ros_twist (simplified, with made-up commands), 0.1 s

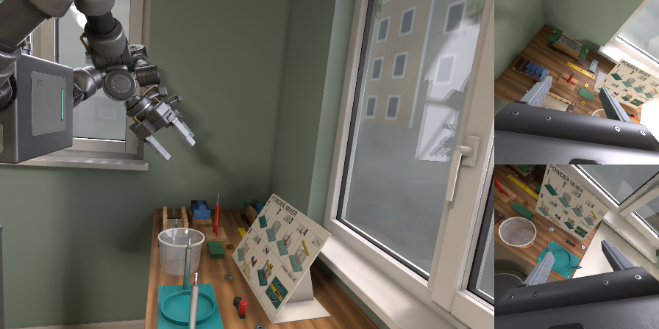R 511 -159 463, 69 17 -70, 65 -58 50, 90. L 513 371 455, 69 16 -71, 34 -93 12, 90. Base. Camera 564 -1027 580, 15 97 -16, 99 -14 10

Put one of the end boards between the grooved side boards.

right_twist: {linear: {x: 0.000, y: 0.000, z: 0.000}, angular: {x: 0.00, y: 0.00, z: 0.00}}
right_gripper: {position: 0.090}
left_twist: {linear: {x: 0.025, y: 0.153, z: -0.147}, angular: {x: 0.03, y: 0.10, z: -0.07}}
left_gripper: {position: 0.051}
cmd_vel: {linear: {x: 0.000, y: 0.000}, angular: {z: 0.00}}
